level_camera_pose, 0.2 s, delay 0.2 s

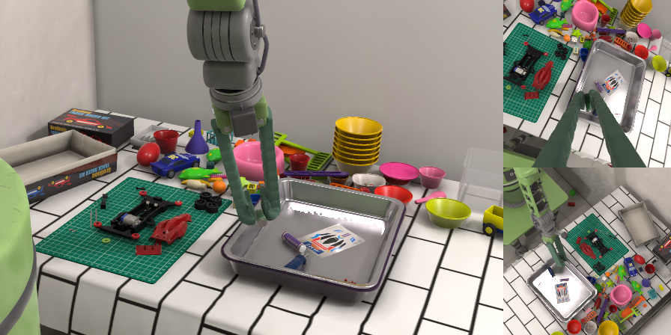R 36 504 960, 18 92 34, 96 -24 14, 11. Camera 602, 2 42 91, 100 -5 0
R509626490518592534596476514011

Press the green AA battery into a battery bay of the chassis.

R502622495516596521575474561000
